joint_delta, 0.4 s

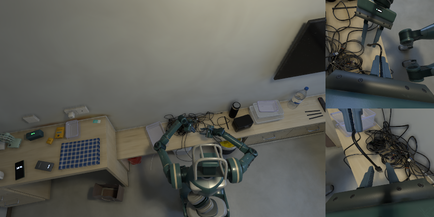R joints 39 44 -50 109 68 -48 -33, 495 -76 113, 40 68 -61, 92 -31 25, 34. L joints 65 19 -55 84 90 -93 -54, 475 2 185, -20 -50 -85, -93 37 0, 4. Torso joints 82. Base. Camera -318 226 1998, 51 2 -86, -8 -99 -7

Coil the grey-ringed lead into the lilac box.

R497482491484485506500466 L500500500500500500500496 B500500500
